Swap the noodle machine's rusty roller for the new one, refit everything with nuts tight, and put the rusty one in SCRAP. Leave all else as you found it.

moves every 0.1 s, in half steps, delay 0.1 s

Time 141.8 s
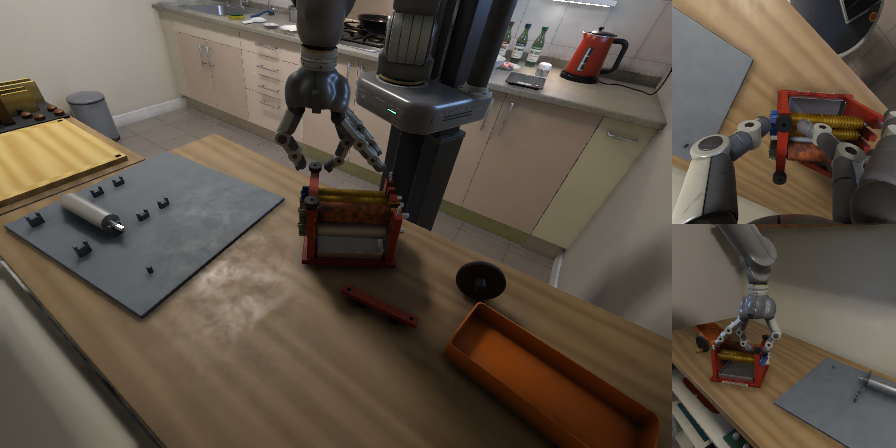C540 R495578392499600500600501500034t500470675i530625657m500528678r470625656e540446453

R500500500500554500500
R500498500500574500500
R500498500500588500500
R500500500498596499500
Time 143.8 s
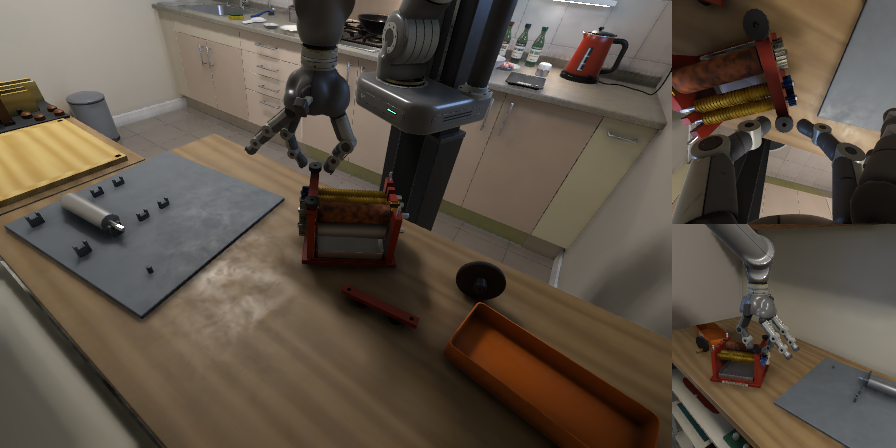C540 R495578392500600500408500539035t500470675i530625657m500528678r470625656e561452439

R500500500500596500500
R502500501500598500500
R499500502500598500500e550546455
R498502499500596500500
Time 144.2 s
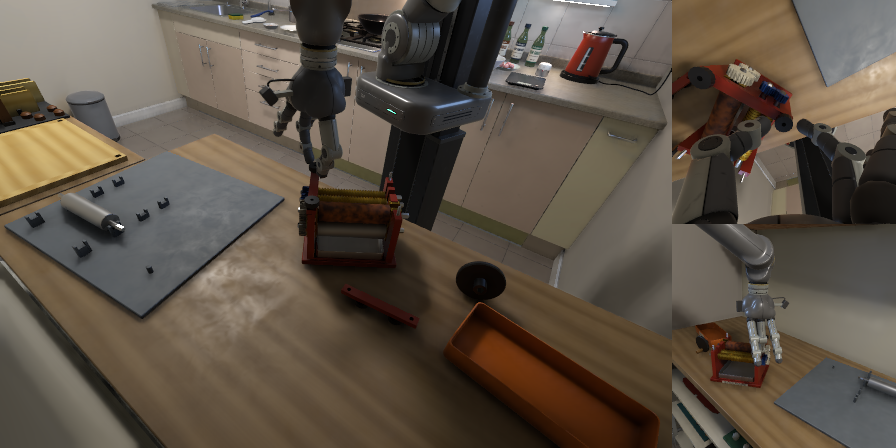C540 R495577392500600500460500592035t500470675i530625657m500528678r470625656e571459430

R500502500500596500500
R500500500500598500500
R500500500500598500500
R500502500500594500500
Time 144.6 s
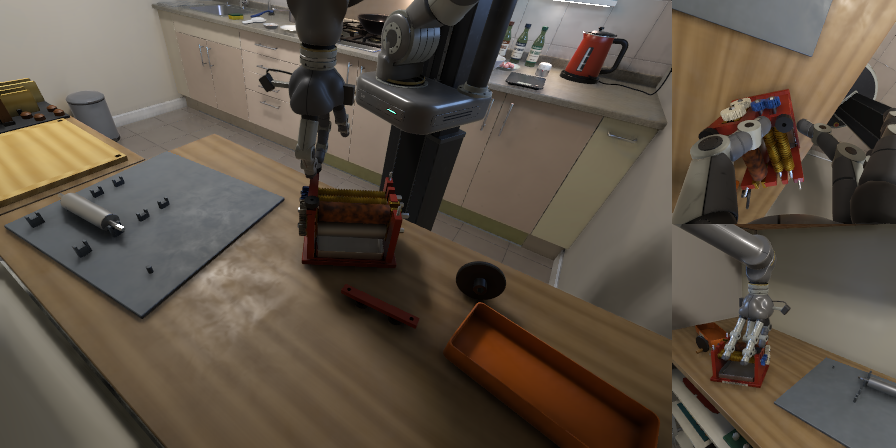C540 R495577392500600500535500594035t500470675i530625657m500528678r470625656e582472420

R499502502500588500500
R499502502500580500500
R500502500500562500500
R500502500500540500500
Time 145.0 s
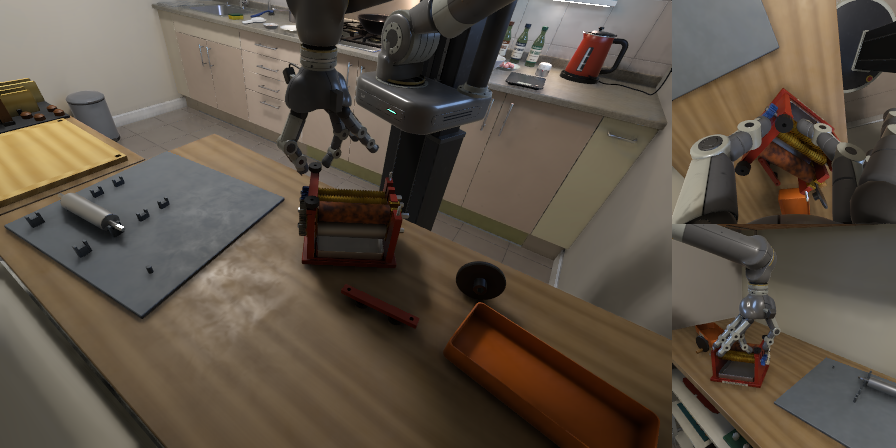C540 R495578392500600500585500553035t500470675i530625657m500528678r470625656e589485412

R499500502500520500500
hold
hold
Rt500503501m500496500
Rt500511501m500488500
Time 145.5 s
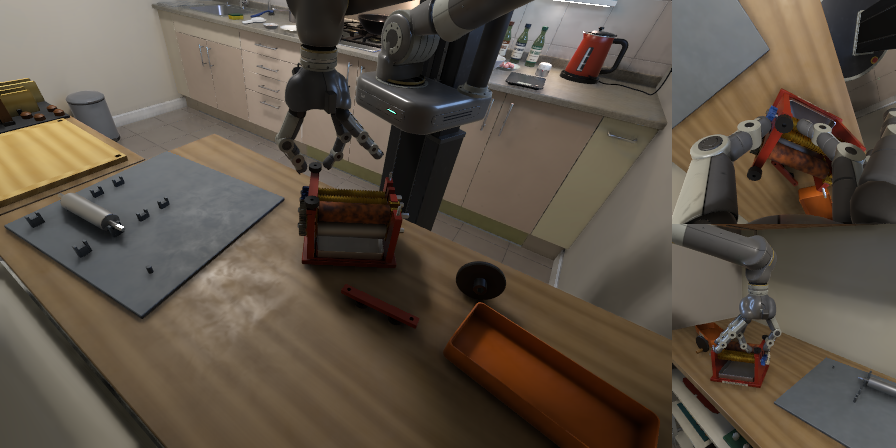C540 R495578392500600500591500540035t500470675i530625657m500528678r470625656e590490410

hold
Rt500504499i500499501m500494498r500499501
Rt500511495i500495505m500481492r500496503
Rt500521490i500493506m500466483r500493506
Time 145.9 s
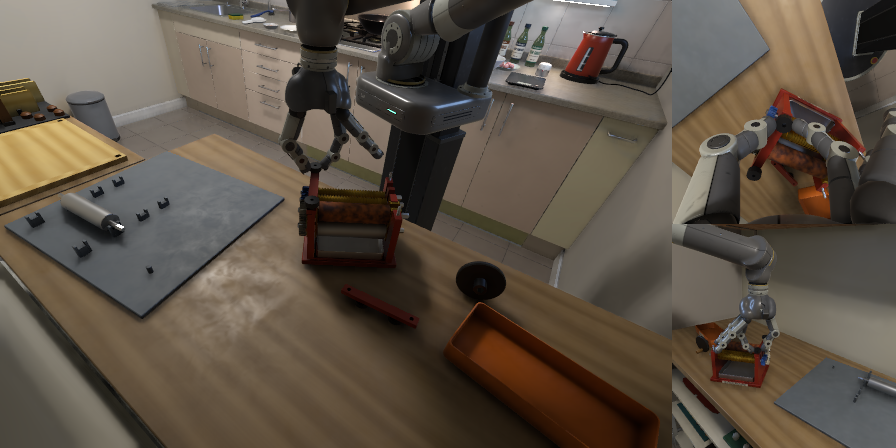C540 R495578392500600500591500541020t500477677i530625657m500521679r470625657e590490410

Rt500527487i500493506m500459477r500492506
Ri500492506r500492506
Rt500527487i500492506m500459477r500492506
Ri500492506r500492505
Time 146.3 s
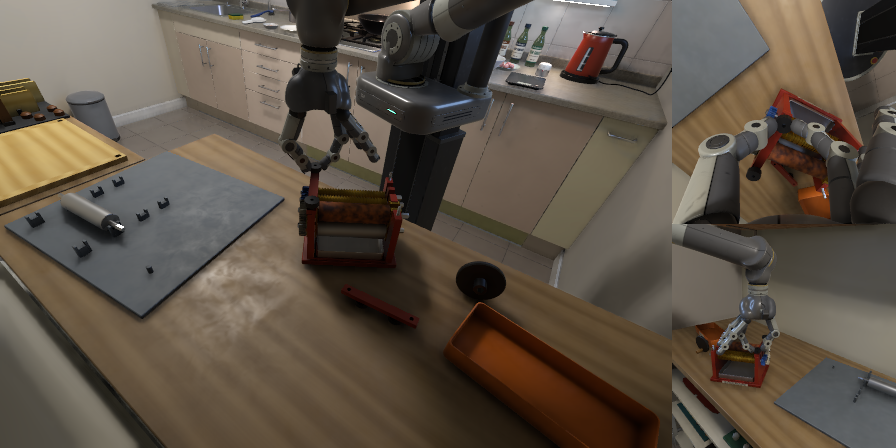C540 R495578392500600500591500541017t500479675i530617664m500519677r470616664e590490410

Ri500492505r500492505
Rt500526488i500509493r500508494
Ri500513490r500514489
Ri500514489r500514489
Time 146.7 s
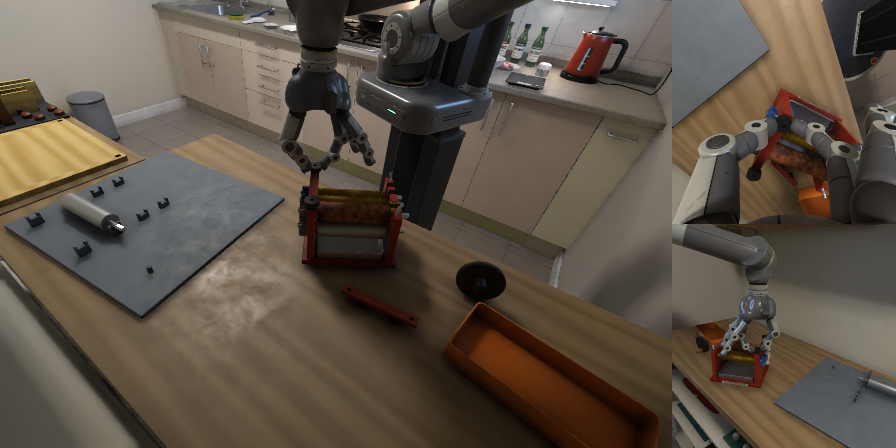C540 R495578392500600500591500541016t500479675i530610669m500519677r470610668e590490410

Ri500509492r500509492
Rr500505496
hold
hold
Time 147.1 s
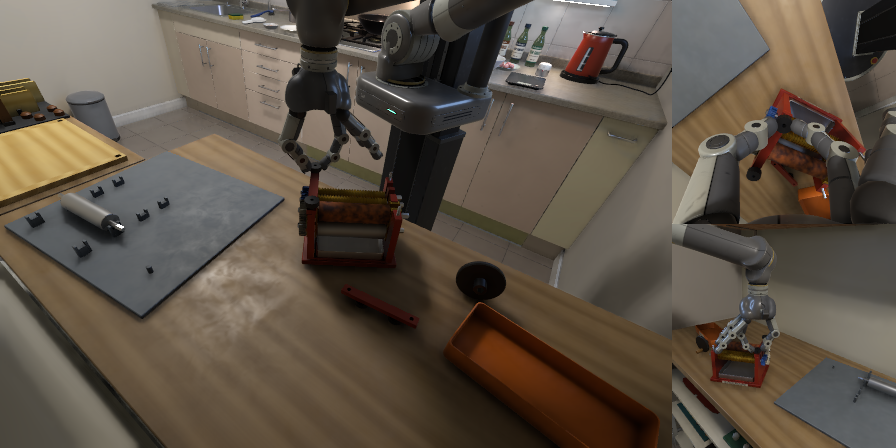C540 R495578392500600500591500541016t500479675i530625657m500519677r470625656e590490410

hold
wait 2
R500498500500484500500
R500498500500466500500
R500498500501444498500
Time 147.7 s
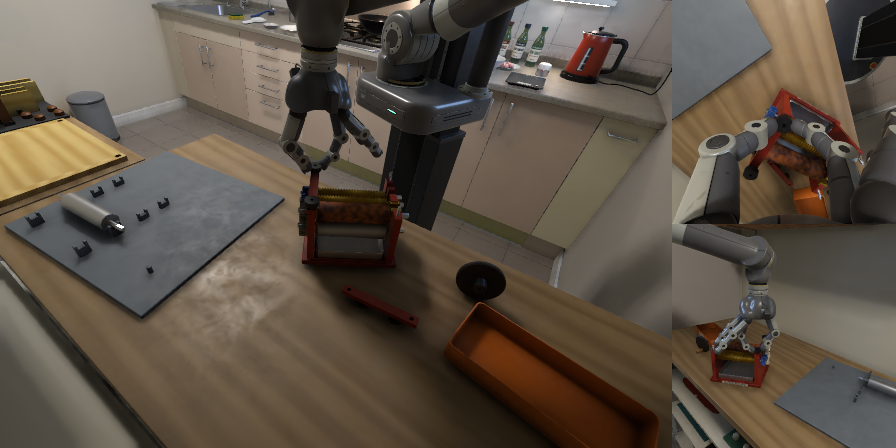C540 R495578392499600500587500549016t500479675i530626656m500519677r470626656e590489411

R500498500500424500500
R500498500500412500500
R500498500500406500500
R500498500500402500500
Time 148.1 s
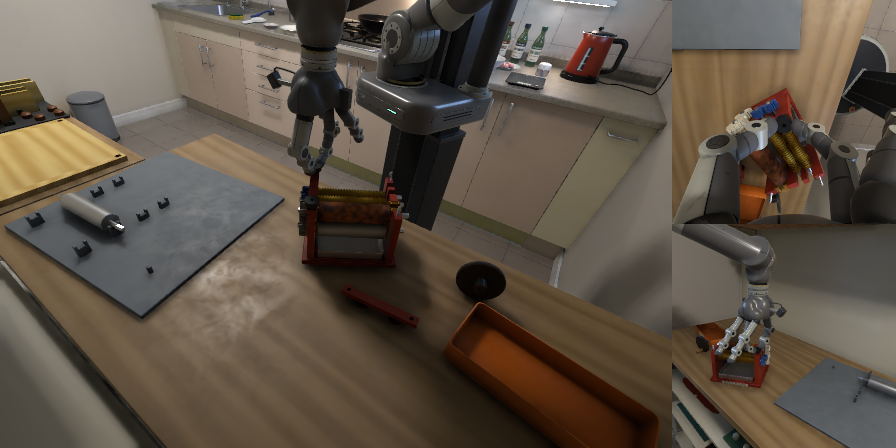C540 R495578392500600500544500590016t500479675i530626656m500519677r470626656e585478416

R500498500500402500500
R500498500500402500500
R500498500500402500500
R500498500500402500500
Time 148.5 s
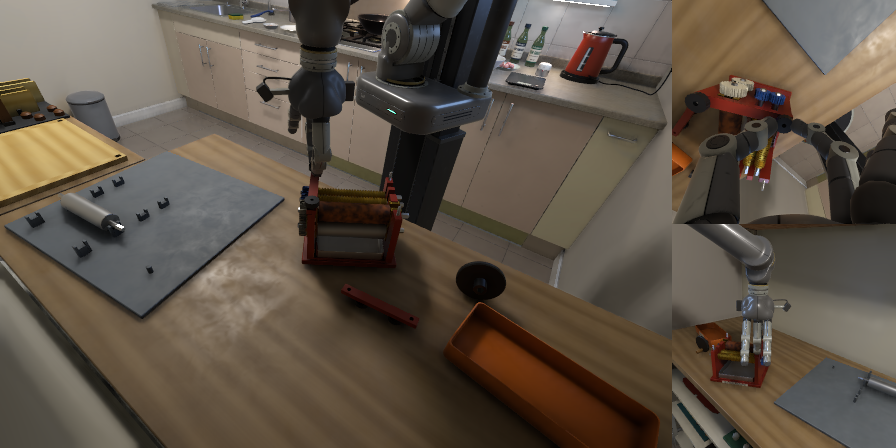C540 R495578392500600500469500595016t500479675i530626656m500519677r470626656e576464426

R500498500500402500500
R500498500500402500500
R500498500500404500500
R500498500500404500500
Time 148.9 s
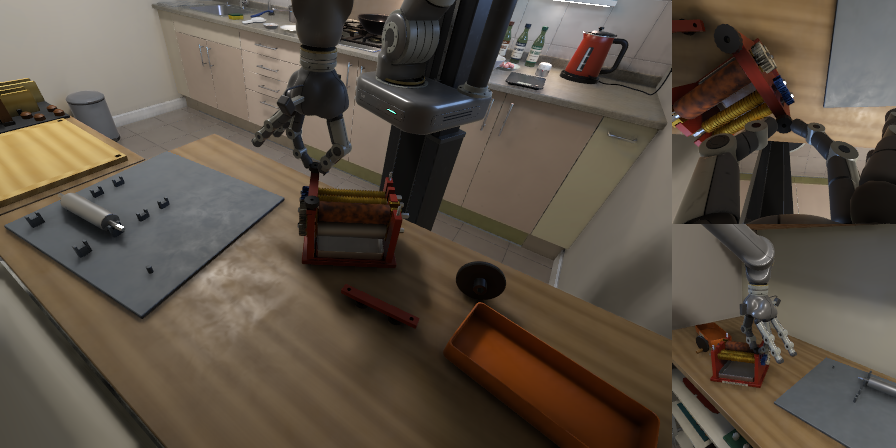C540 R495578392500600500412500547016t500479675i530626656m500519677r470626656e565455435

R500498500500402500500
R500498500500402500500e467484524
R500498500500402500500
R500498500500402500500
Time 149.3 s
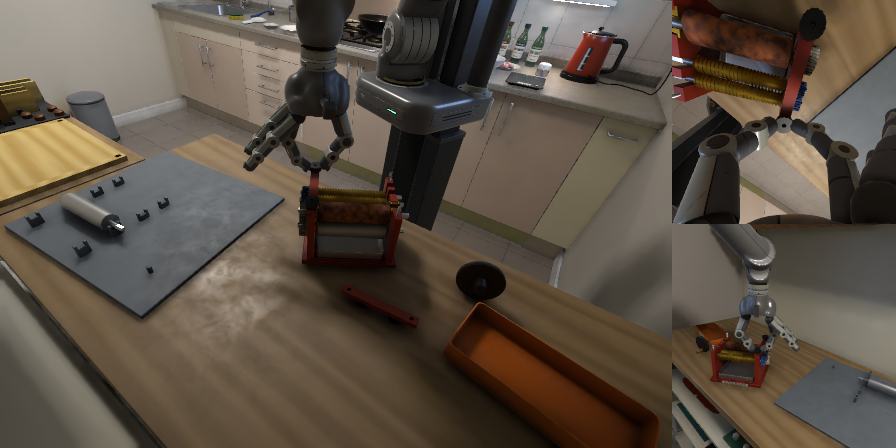C540 R495578392500600500404500472016t500479675i530626656m500519677r470626656e556450442

R500498500500402500500
R500498500500402500500
R500498500500402500500e481496513
R500498500501402498500
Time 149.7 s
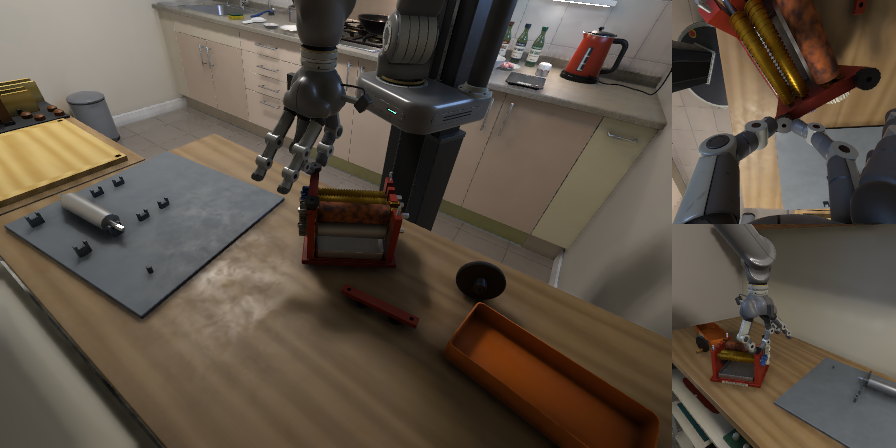C540 R495578392500600500450500413016t500479675i530626656m500519677r470626656e549447447

R500498500500402500500
R500498500500404500500
R500498500500402500500
R500498500500402500500
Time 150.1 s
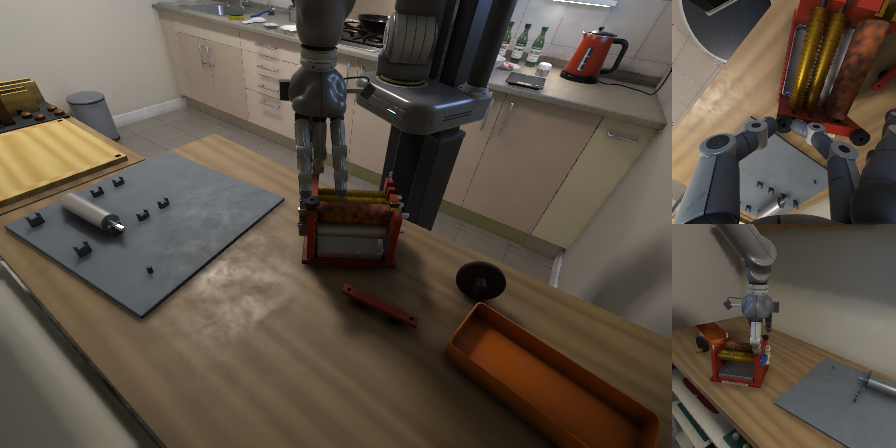C540 R495578392500600500524500403016t500479675i530626656m500519677r470626656e545446450

R500498500500404500500e490498507
R500498500500408500500
R500498500500418500500
R500498500501438498500
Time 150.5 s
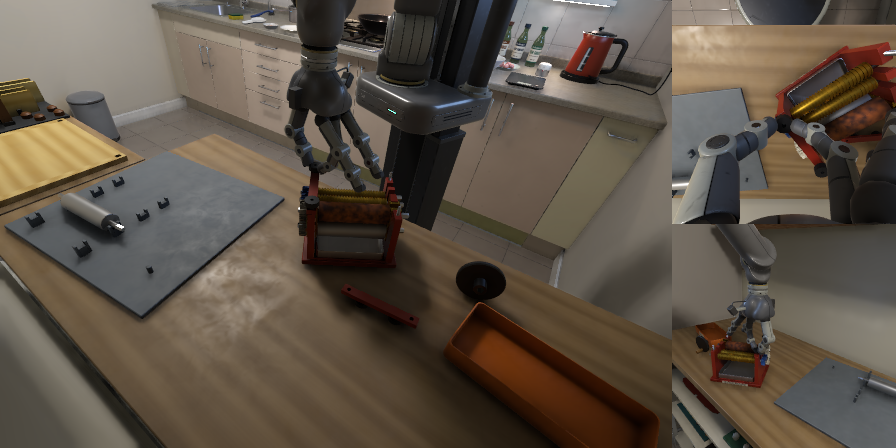C540 R495578392499600500583501444016t500479675i530626656m500519677r470626656e542446451

R500498500501458498500
R500498500500480500500
R500498500
hold
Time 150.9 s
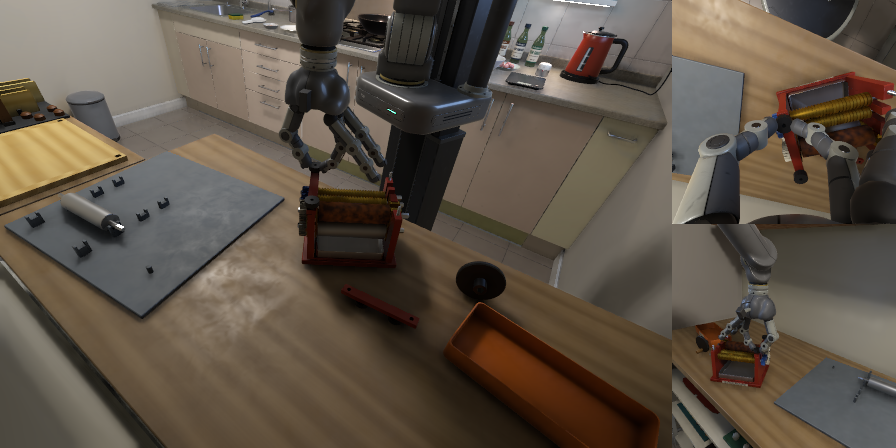C540 R495578392500600500595500468016t500479675i530626656m500519677r470626656e541446452

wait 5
Rt500514495m500478491
Rt500499500m500499500
Rt500498500m500501500
R500498500t500498500m500502500
Rt500497499m500503499
Rt500494500m500506500
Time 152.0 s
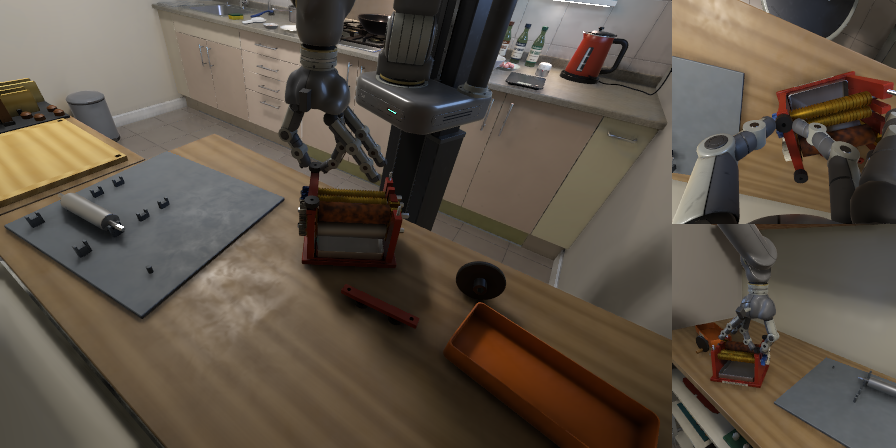C540 R495578392500600500595500468022t500476675i530626656m500522678r470626656e541446452

Rt500494500i500499501m500506500r500499501
Rt500496501
hold
Rt500499501
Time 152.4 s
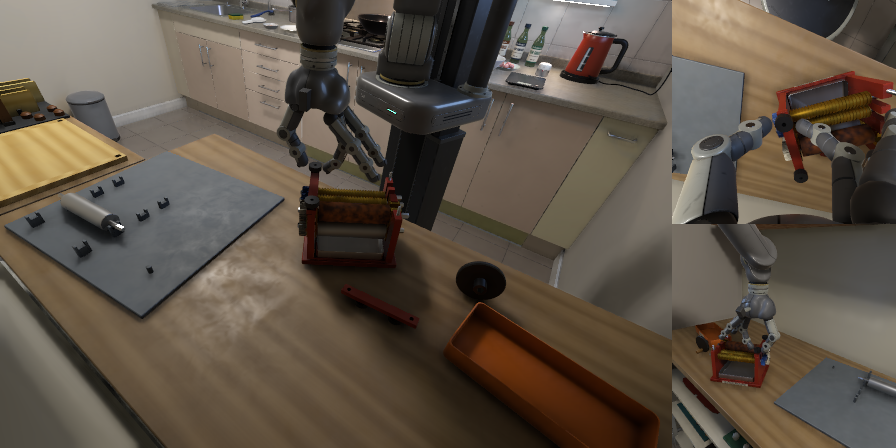C540 R495577391500600500595500468033t500471675i530625656m500528678r470625656e541446452

R500500500500508500500t500499500
R500500500500522500500
R500500500500542500500
R500498500500566500500
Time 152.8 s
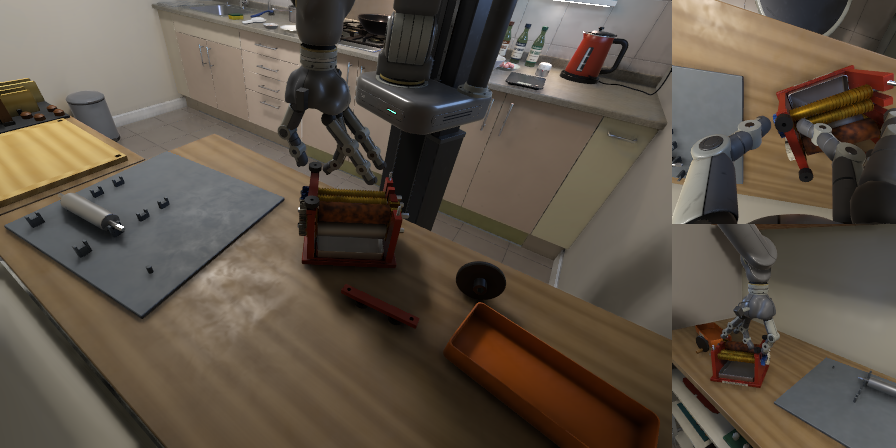C540 R495578391500600500590500456035t500470676i530625656m500528678r470625657e541446452

R500498500500582500500e514502493
R500500500498590499500
R500500500500596500500
R499500502500598500500e518502489
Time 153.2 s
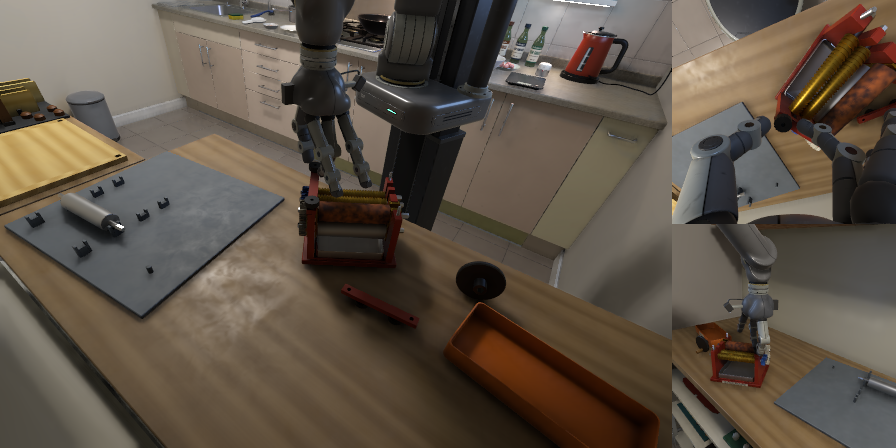C540 R495577391500600500545500411035t500470676i530625656m500528678r470625657e543446451

R500500500500598500500
R502500501500598500500
R500500500500598500500
R499500502500596500500
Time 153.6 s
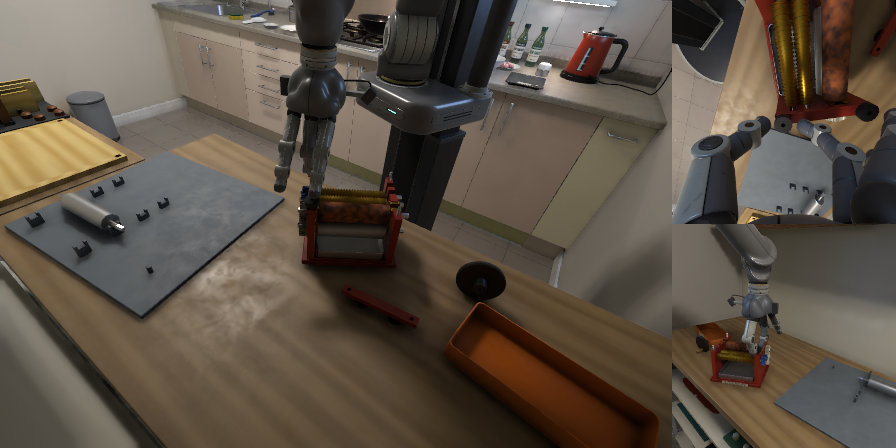C540 R495577391500600500470500405035t500470676i530625656m500528678r470625657e547447448

R500500500500596500500e525506485
R500500500500598500500
R500500500500598500500
R500500500500598500500e532510479
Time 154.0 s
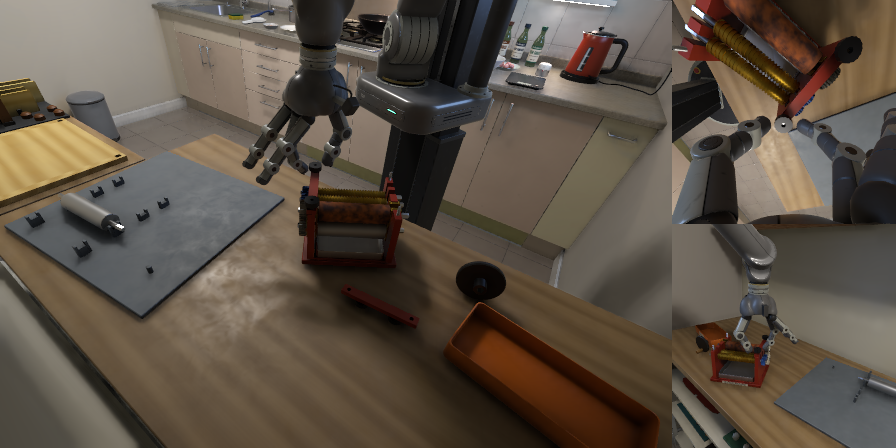C540 R495577391500600500412500452035t500470676i530625656m500528678r470625657e552448445

R502500501500598500500
R503500499500596500500
R500500500500596500500e539520472
R497500501500596500500
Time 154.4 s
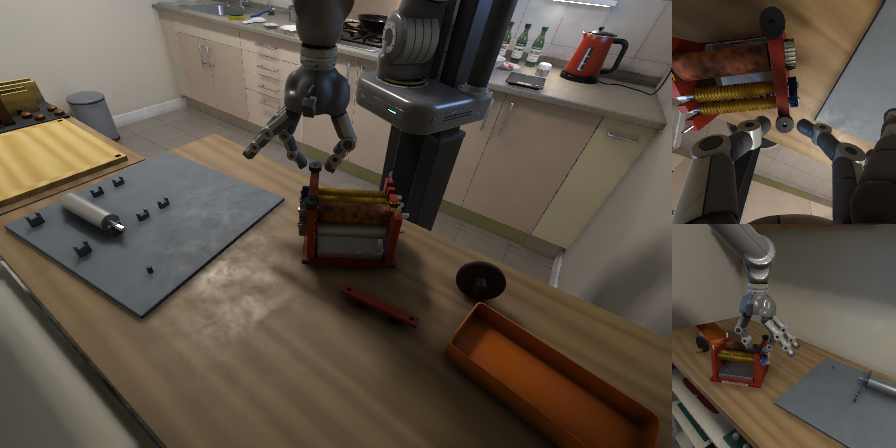C540 R495577391500600500403500526035t500470676i530625656m500528678r470625657e559451440

R500500500500596500500
R500500500500598500500
R500500500500598500500
R500500500500596500500
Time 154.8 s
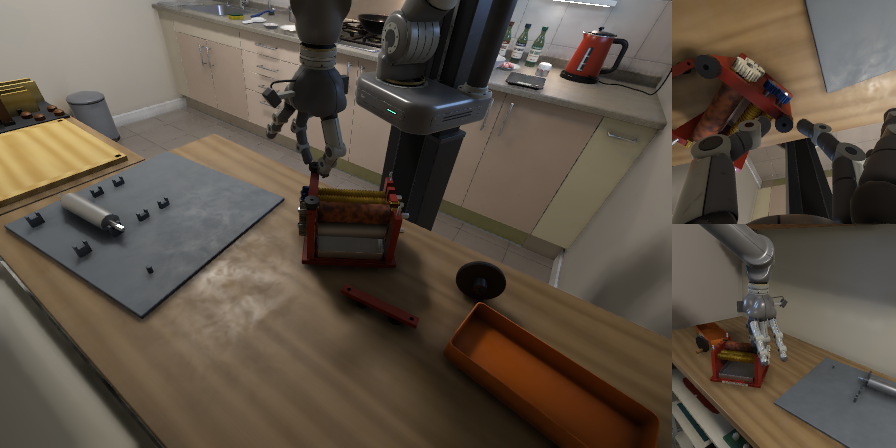C540 R495577391500600500448500585035t500470676i530625656m500528678r470625657e568457433

R500502500502596501500e550552453
R500502500502596501500
R500500500500596500500
R499500502500598500500
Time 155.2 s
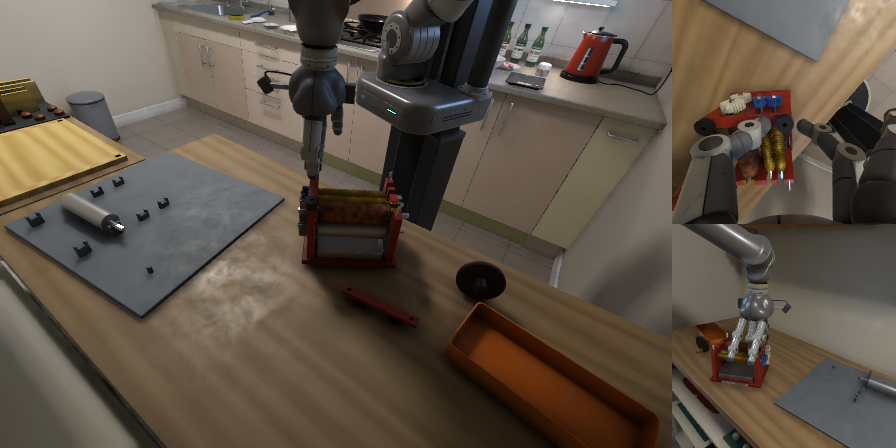C540 R495577391500600500521500598035t500470676i530625656m500528678r470625657e579468423

R499500502500594500500
R500502500500586500500
R500502500498570499500
R499502502498550499500
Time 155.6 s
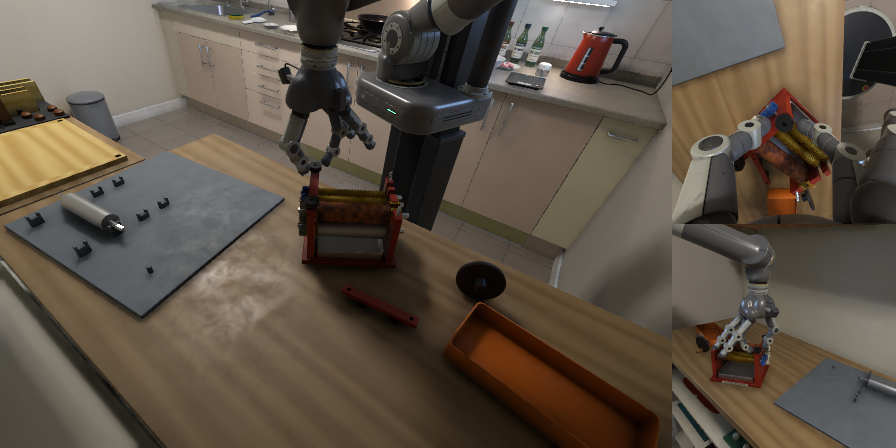C540 R495577391500600500579500561035t500470676i530625656m500528678r470625657e587482414

R499502502501530498500
R500500500
R500500500500502500500
hold
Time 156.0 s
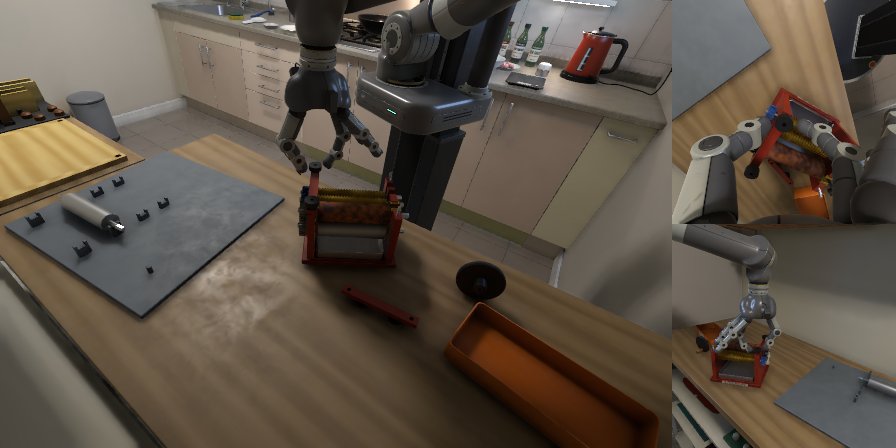C540 R495578391500600500590500544035t500470676i530625656m500528678r470625657e589487411

hold
hold
hold
R499500502
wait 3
Rt500508500m500492500
Rt500512500m500488500
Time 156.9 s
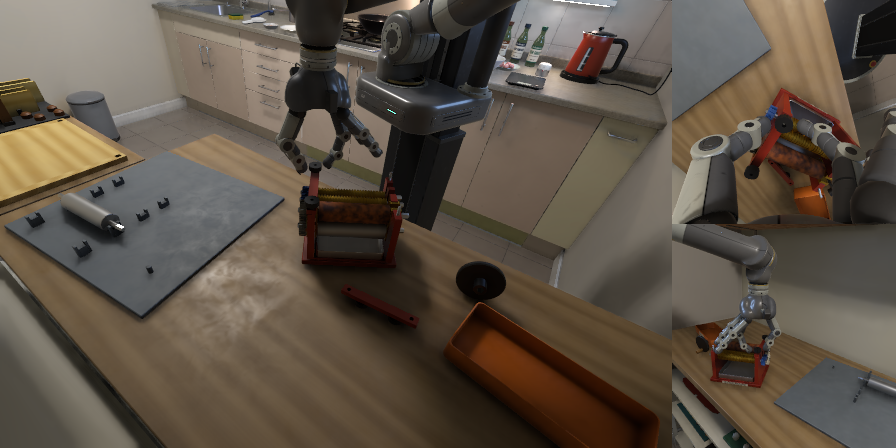C540 R495578392500600500590500544035t500470676i530625656m500528678r470625657e589487411

Rt500505500m500496500
Rt500508498i500497503m500489496r500497503
Rt500516493i500493506m500474488r500493506
Rt500526488i500493506m500460479r500493506
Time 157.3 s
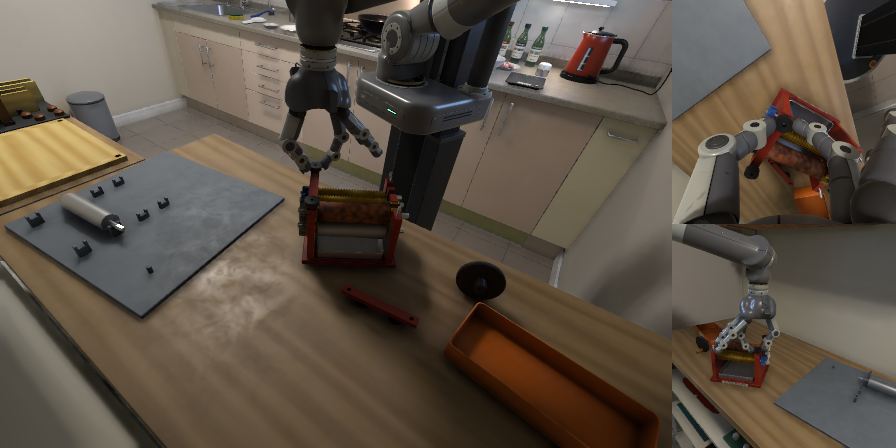C540 R495578392500600500590500544021t500477676i530625657m500521678r470625657e589487411

Rt500526487i500492506m500460478r500492506
Rt500527488i500492506m500460478r500492506
Ri500492506m500460478r500492506
Ri500492505r500492505
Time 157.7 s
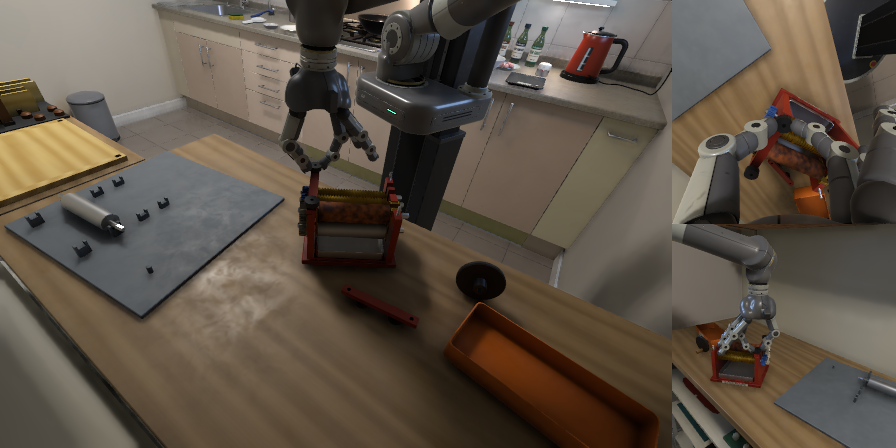C540 R495578392500600500590500544016t500479675i530615664m500519677r470615665e589487411

Rt500526488i500492505r500492505
Ri500515488r500515488
Ri500515489r500515489
Ri500515488r500515488
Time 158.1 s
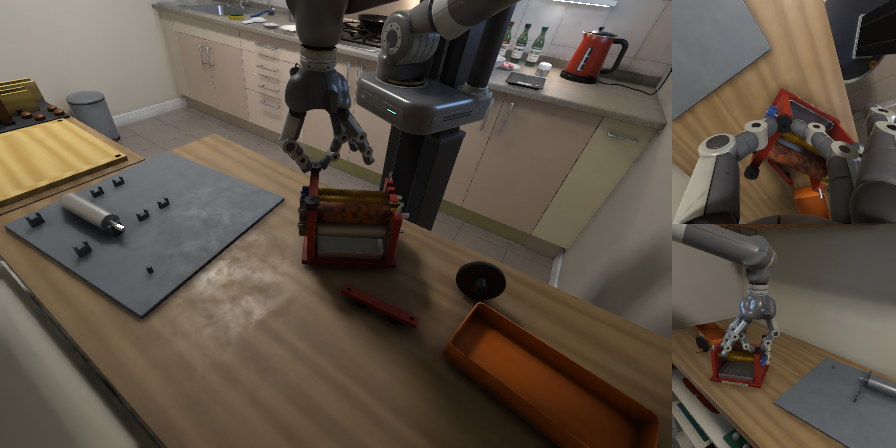C540 R495578392500600500590500544016t500479675i530610668m500519677r470610668e589487411

Ri500507494r500507494
hold
hold
hold
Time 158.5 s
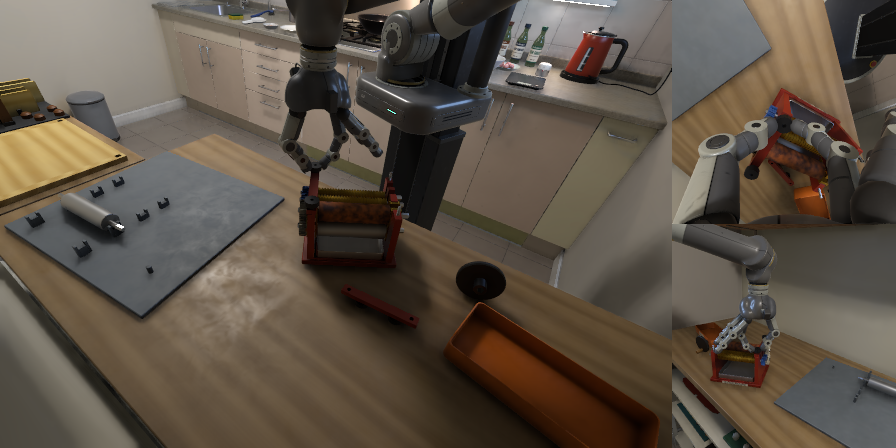C540 R495578392500600500590500544016t500479675i530626655m500519677r470626655e589487411

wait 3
R500500500500484500500
R500500500500464500500
R500500500500444500500
R500500500500426500500
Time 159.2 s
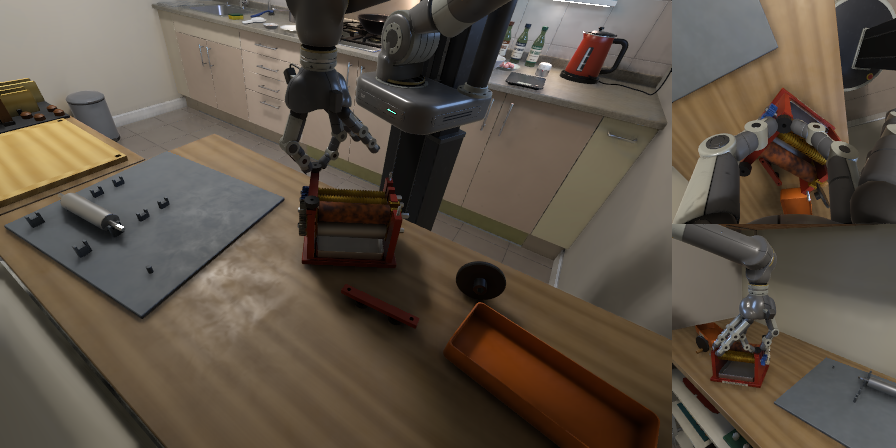C540 R495578392500600500579500561016t500479675i530626655m500519677r470626655e588484413

R500500500500412500500
R500500500500404500500
R500500500500402500500
R500500500500402500500
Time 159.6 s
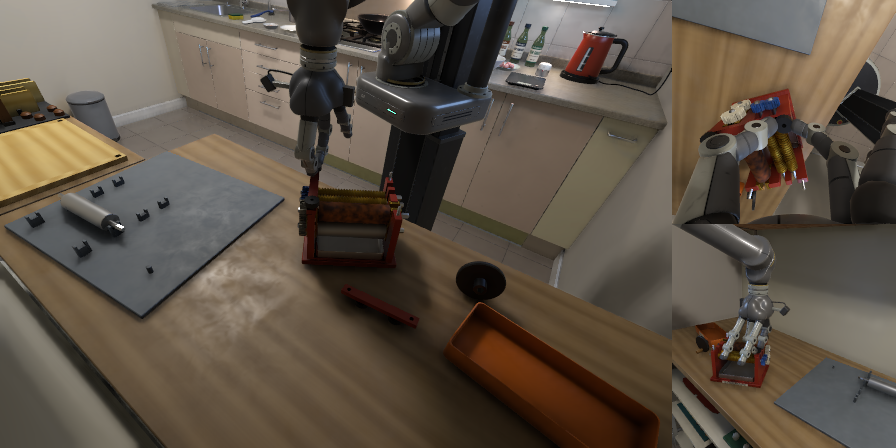C540 R495578392500600500522500598016t500479675i530626655m500519677r470626655e582472420

R500500500500402500500
R500500500500402500500
R500500500500402500500
R500500500500404500500
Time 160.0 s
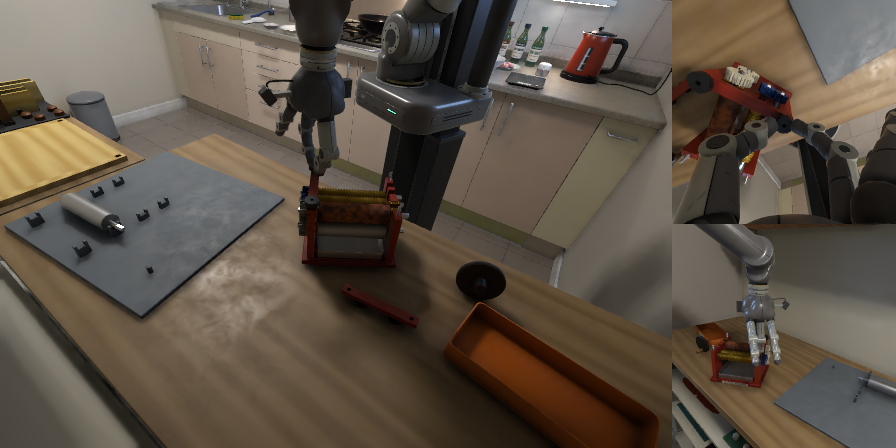C540 R495578392500600500448500585016t500479675i530626655m500519677r470626655e571460430

R500500500500404500500
R500500500500402500500
R500500500500402500500
R500500500500402500500e466482526
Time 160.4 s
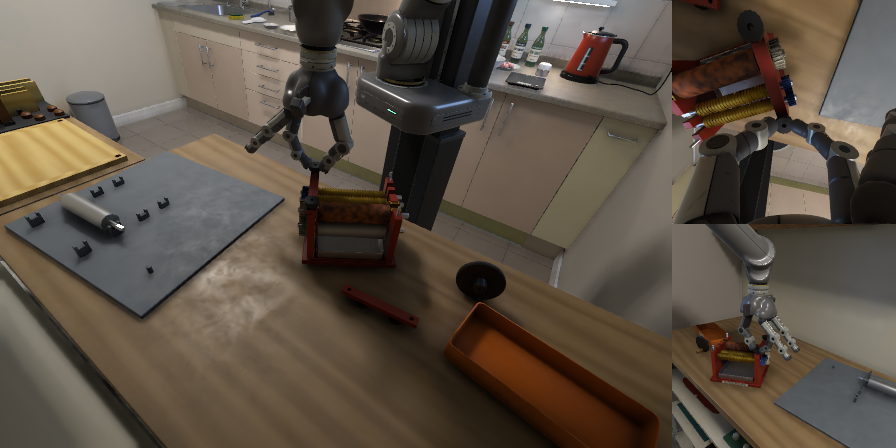C540 R495578392500600500403500525016t500479675i530626655m500519677r470626655e561452438

R500500500500402500500
R500500500500402500500
R500500500500404500500
R500500500500404500500e477492516
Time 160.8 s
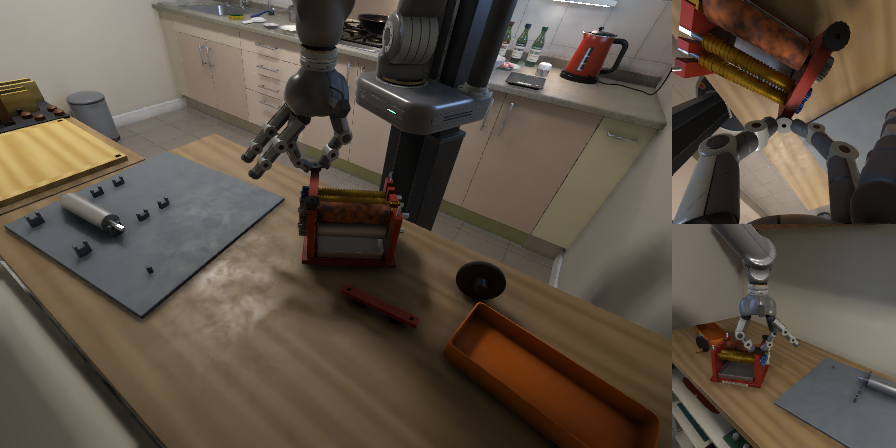C540 R495578392500600500413500450016t500479675i530626655m500519677r470626655e553449444

R500500500500402500500
R500500500500400500500
R500500500500402500500
R500500500500402500500e485498509
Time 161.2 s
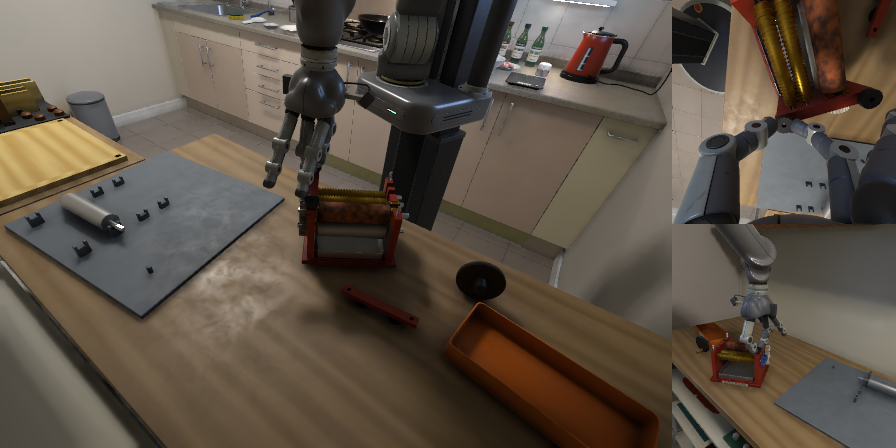C540 R495578392500600500472500404016t500479675i530626655m500519677r470626655e548447448

R500500500501402498500
R500500500501402498500
R500500500500402500500
R500500500498404499500
